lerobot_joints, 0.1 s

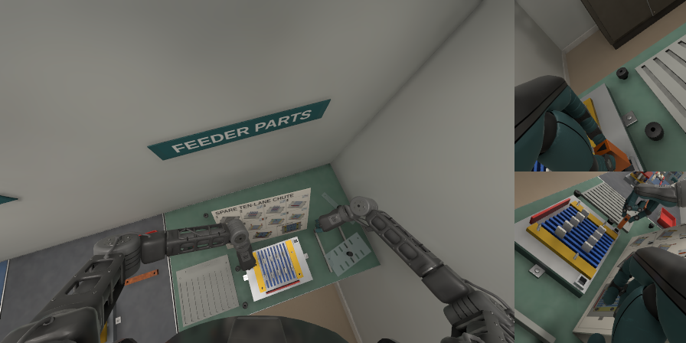R joints -5 52 -32 93 85 -68 -106, 280 -301 137, 0 0 -100, -38 92 0, 21, tips 17 21 106, 17 72 107, 6 44 74, -10 41 66. L joints 27 28 -93 91 72 -65 -100, 140 53 91, -2 -1 -100, 94 33 -3, 2, tips 16 -36 124, 16 -59 125, 7 -46 63, -10 -44 55. Torso joints 733. Base. Head 0 69. Camera 216 0 991, 36 0 -93, 0 -100 0
{"right_j1.pos": -4.8, "right_j2.pos": 51.8, "right_j3.pos": -31.7, "right_j4.pos": 92.6, "right_j5.pos": 84.6, "right_j6.pos": -67.9, "right_j7.pos": -105.9, "right_grip.pos": 22, "right_thumb_x.pos": 16.8, "right_thumb_y.pos": 21.4, "right_thumb_z.pos": 106.1, "right_index_x.pos": 16.9, "right_index_y.pos": 72.1, "right_index_z.pos": 107.4, "right_middle_x.pos": 6.2, "right_middle_y.pos": 43.6, "right_middle_z.pos": 74.0, "right_ring_x.pos": -10.2, "right_ring_y.pos": 40.6, "right_ring_z.pos": 65.9, "left_j1.pos": 27.5, "left_j2.pos": 28.0, "left_j3.pos": -93.0, "left_j4.pos": 90.7, "left_j5.pos": 71.8, "left_j6.pos": -64.9, "left_j7.pos": -100.1, "left_grip.pos": 2, "left_thumb_x.pos": 16.1, "left_thumb_y.pos": -35.5, "left_thumb_z.pos": 123.6, "left_index_x.pos": 15.9, "left_index_y.pos": -59.3, "left_index_z.pos": 124.8, "left_middle_x.pos": 6.8, "left_middle_y.pos": -45.6, "left_middle_z.pos": 62.8, "left_ring_x.pos": -10.2, "left_ring_y.pos": -43.7, "left_ring_z.pos": 55.4, "t1.pos": 733.2, "forward.pos": 0.0, "left.pos": 0.0, "turn_left.pos": 0.0, "pan.pos": 0.0, "tilt.pos": 68.8}

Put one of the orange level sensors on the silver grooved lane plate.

{"right_j1.pos": -4.8, "right_j2.pos": 51.8, "right_j3.pos": -31.7, "right_j4.pos": 92.5, "right_j5.pos": 84.6, "right_j6.pos": -67.9, "right_j7.pos": -105.9, "right_grip.pos": 22, "right_thumb_x.pos": 16.7, "right_thumb_y.pos": 21.5, "right_thumb_z.pos": 106.0, "right_index_x.pos": 16.9, "right_index_y.pos": 72.2, "right_index_z.pos": 107.3, "right_middle_x.pos": 6.2, "right_middle_y.pos": 43.7, "right_middle_z.pos": 74.1, "right_ring_x.pos": -10.2, "right_ring_y.pos": 40.7, "right_ring_z.pos": 65.1, "left_j1.pos": 27.1, "left_j2.pos": 27.3, "left_j3.pos": -93.0, "left_j4.pos": 89.1, "left_j5.pos": 71.8, "left_j6.pos": -64.4, "left_j7.pos": -100.9, "left_grip.pos": 0, "left_thumb_x.pos": 16.8, "left_thumb_y.pos": -47.4, "left_thumb_z.pos": 119.7, "left_index_x.pos": 17.7, "left_index_y.pos": -47.0, "left_index_z.pos": 120.2, "left_middle_x.pos": 6.8, "left_middle_y.pos": -45.6, "left_middle_z.pos": 62.7, "left_ring_x.pos": -10.2, "left_ring_y.pos": -43.7, "left_ring_z.pos": 55.4, "t1.pos": 733.2, "forward.pos": 0.0, "left.pos": -0.1, "turn_left.pos": 0.0, "pan.pos": 0.1, "tilt.pos": 68.6}
